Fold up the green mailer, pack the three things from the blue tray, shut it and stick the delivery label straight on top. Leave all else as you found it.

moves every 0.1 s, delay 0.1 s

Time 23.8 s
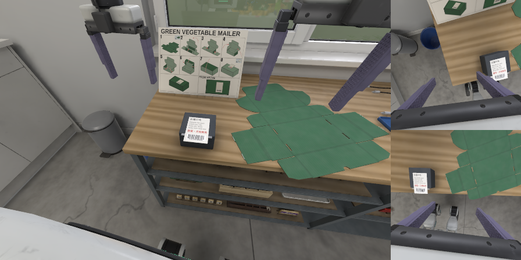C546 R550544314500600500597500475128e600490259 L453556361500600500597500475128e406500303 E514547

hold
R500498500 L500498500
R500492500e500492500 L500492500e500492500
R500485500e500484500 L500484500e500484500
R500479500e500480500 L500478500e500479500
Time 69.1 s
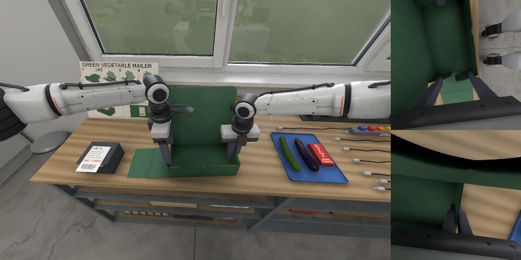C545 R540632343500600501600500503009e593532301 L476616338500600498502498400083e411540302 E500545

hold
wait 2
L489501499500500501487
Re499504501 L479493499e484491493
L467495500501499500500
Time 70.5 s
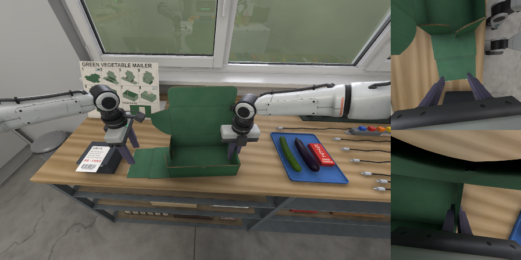C545 R541632343500600501600500503009e593533300 L436625341501600500508500400070e387541286 E500545

L479526508
L492521504
L500513502
L502506501
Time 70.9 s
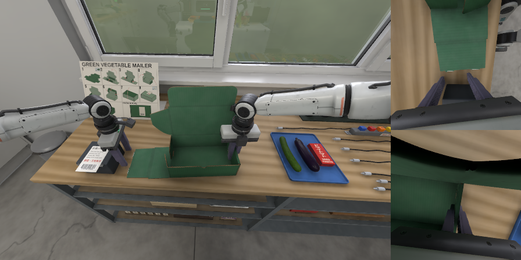C545 R541632343501600501600499503009e593533300 L426635345500600500511500401070e386546285 E500545

hold
hold
hold
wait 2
L501501502
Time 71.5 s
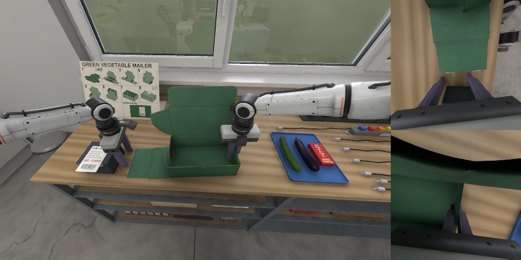C545 R541632343501600501600499503009e593533300 L426636345500600500511500401070e387546285 E500545

hold
hold
hold
L506501501
L511502501
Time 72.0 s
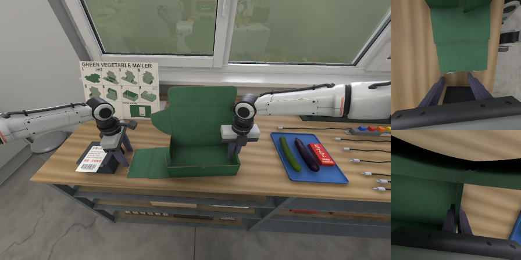C545 R541632343501600501600499503009e593533300 L427636345500600500511500401070e387546286 E500545

L509502501
L506501501498499499500
L506498500490499498500
L506495500484501498500
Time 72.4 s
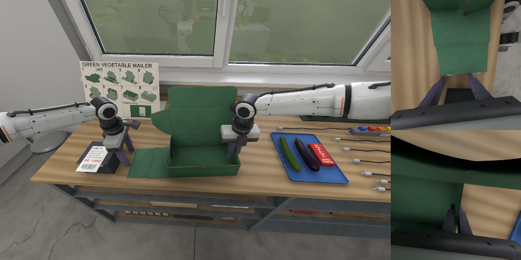C545 R541632343501600501600499503009e593533300 L429636345499600499510499401070e389547287 E500545

L506496500490507496500
L506498500501513493500
L504499502516509491500e468495473
L506498504528503490500e454495456
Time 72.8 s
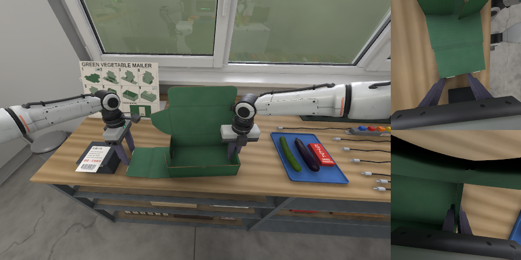C545 R541632343501600501600499503009e593532300 L429634345502599487500487401070e393548291 E500545

L509494506534499487500e453498446
L513489507538496482500
L516484502526489474500
L518482497507483464500
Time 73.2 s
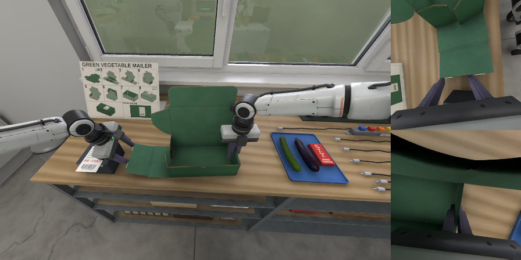C545 R541632343500600501600499503009e593533300 L431632348519592535503535406070e373547268 E500545

L513486497491484466500
L511492497480491475500e502511501
L514494496476498480500e509516516
L518493493471498486500
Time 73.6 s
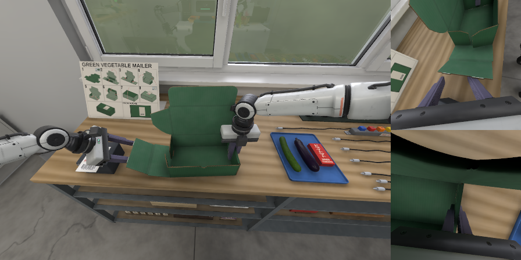C545 R541632343500600501600500503009e593533300 L437626346550578537537519409070e369549259 E500545

L520489493465495494473
L520484494465486502500
L518480495471474508500
L520478494476466511500
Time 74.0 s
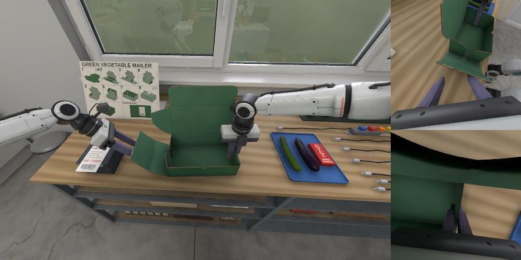C545 R541632343500600501600500503009e593533300 L445621343558581504547471416070e377551273 E500545

L527478493479464511500e510477517
L533481494480463510500
L538485495481461509500
L538491499485466507500
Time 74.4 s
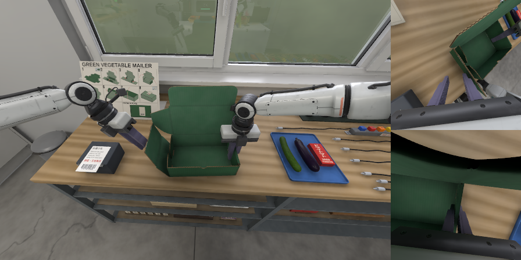C545 R541632343500600501600500502009e593533300 L457611340542591502585462464043e382542280 E500545

L535498505491478504500
L531507507495489501500
L526516505498496500500e520503516
L521520503500499501500
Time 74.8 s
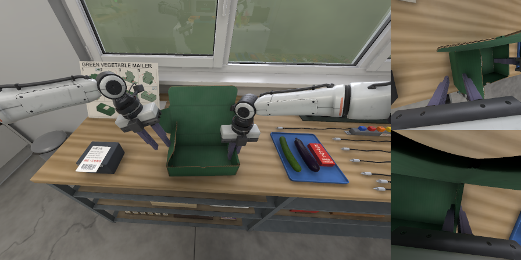C545 R541632343500600501600500502009e593533300 L472610340534594501594466502042e393539291 E500545

L515519503501499505500
L509520501500499509500
L504523500499500514500
L500527500499500517500
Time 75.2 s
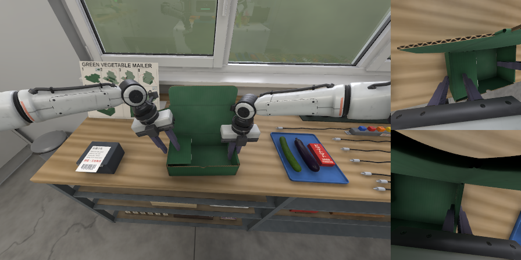C545 R541632343500600501600500502009e593533300 L479618341526596501596473504043e401540297 E500545

L500528500499500519500
L498526500499500516500
L497520501
L494513500500500502470
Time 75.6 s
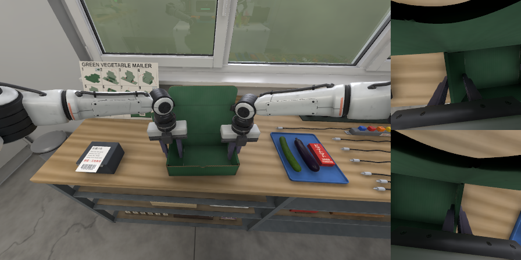C545 R540632343500600501600500502009e593533300 L479628341502600500600498504043e416541304 E500545

L490503500e494497498
L490497500500500500465
L494497501
R500506498499499500500 L497500500
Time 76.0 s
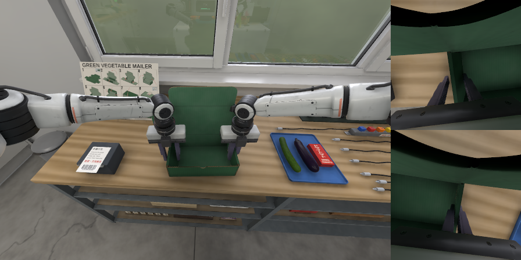C545 R540633343500600501600500502009e593533300 L476631341501600501600499504038e415542303 E500545

hold
L498504501
L500509501
L501512501
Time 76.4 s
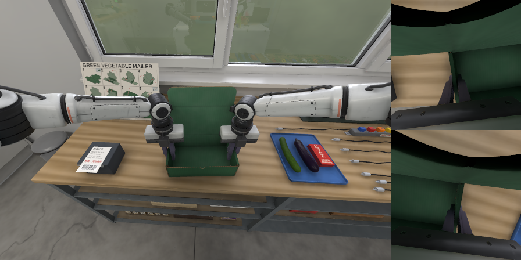C545 R540633343500600501600500502009e593533300 L475631341501600501600499503011e414542303 E500545

L501514501
L502513500499500501496
hold
hold
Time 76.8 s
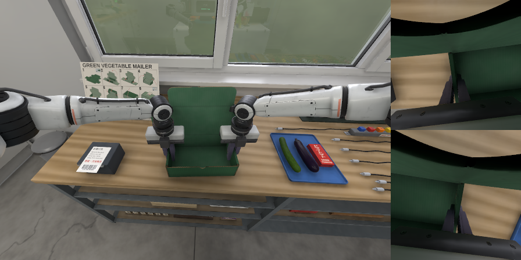C545 R540634343500600501600500502009e593533301 L475633341500600500600500503010e415543303 E500545

L502505500500499499500
hold
hold
hold
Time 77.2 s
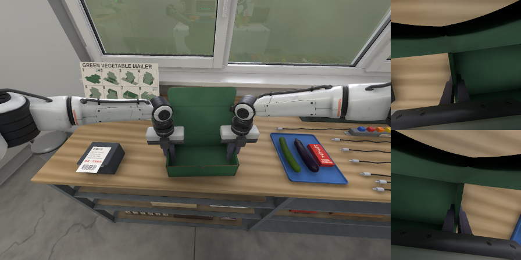C545 R540633343500600501600500502009e593533300 L475634341500600500600500503009e415543303 E500545

R500501501500500500500 L500501501500500500500
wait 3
R500500500 L500500500500500500500
hold
hold
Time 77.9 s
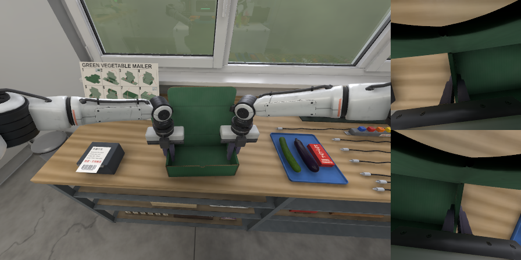C545 R540633343500600501600500502009e593533300 L475634341500600500600500502009e414543303 E500545

hold
hold
R500500500500500500509 L500500500500500500509
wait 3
R500492500 L501491500500499500500
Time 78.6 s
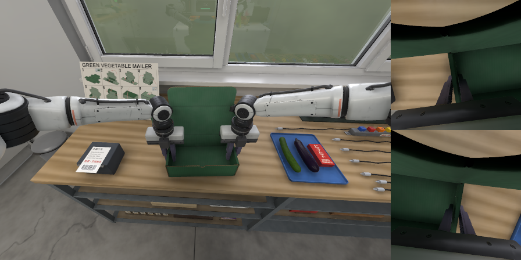C545 R540633343500600501600500502018e593533300 L475634341500600500600500502018e414543303 E500545

R500474499499499500500 L501473500
R501459498499500500500 L500457500
R501452498e506475493 L500451499500501500500
R508458500500501500540 L494454499500506500532
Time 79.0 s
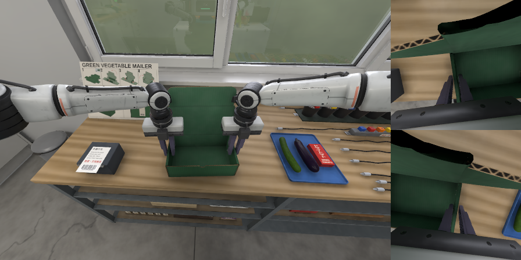C545 R540620342500600500600500502018e595528299 L475620341500600500600500503018e413538302 E500545

R525472503 L485460499500514500500e487479493
R542487506499501500500 L476465499499522500500e482482490
R555497508499502500500 L471469499499527501500e478487487
R561503508500502499500 L468472499500529501500e478489486
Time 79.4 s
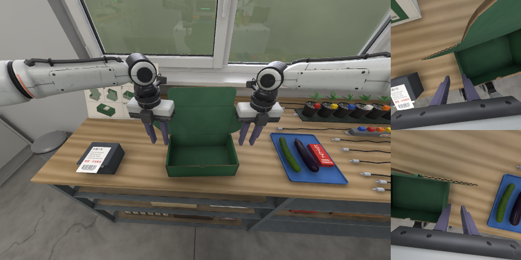C545 R553610344499600500600501501041e602522293 L467603341500600500598500478048e406529299 E500545

R563504508500502499500 L467473499500530500500
R562503508500502500500 L470473501499531500500
R562503508500503500500e519505483 L476474505499531501500
R563504508500503499500 L484475512500530501500
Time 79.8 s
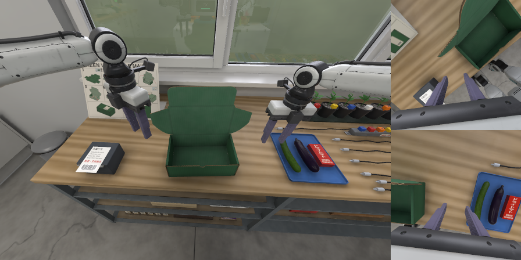C545 R581611348499600500600501498058e615525284 L454590341501600500577500437050e397525292 E500545

R562503509500502499500 L492477518500530500500
R550503507 L501478525500531500500
R525502504 L509479530500531501500e529489515
R506501501 L513480533500530501500
